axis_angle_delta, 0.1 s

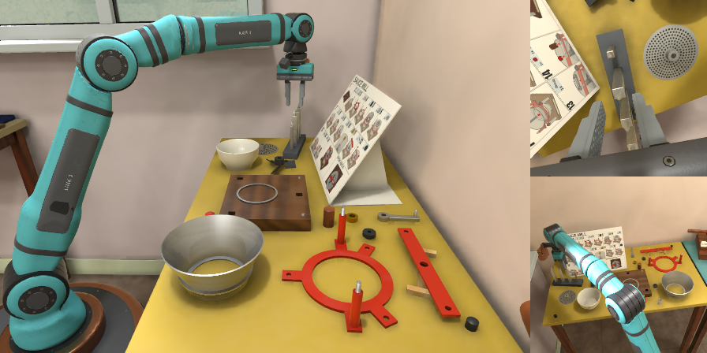R 818 -331 172, 0 0 -100, -34 94 0, 31. Base. Camera -187 -900 455, 74 51 -43, 56 -83 -2

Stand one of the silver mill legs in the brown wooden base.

position: 0.2 0.0 -2.6
base: 0.0 0.0 0.0
